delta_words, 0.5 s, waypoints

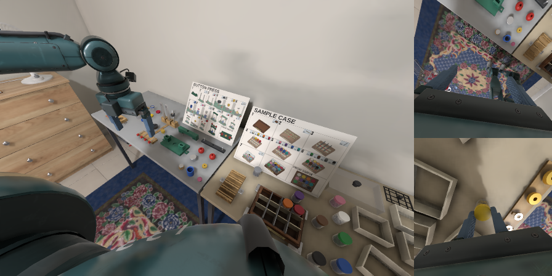R 661 578 -39, 0 100 -1, 7 -1 -100, 34. L -230 277 341, 0 100 0, 96 0 -28, 110. Base. Head 16 43. Camera 1406, 0 68 73, 100 0 0

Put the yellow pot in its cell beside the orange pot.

R left 10 up 60 away 9 close 34
